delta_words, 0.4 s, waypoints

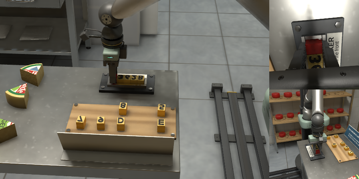R -74 782 1143, -1 100 0, 7 0 100, 29. Camera 1683, 0 59 81, 100 1 0

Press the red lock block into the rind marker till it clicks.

R right 1 down 9 near 1 tipaway 0 close 9
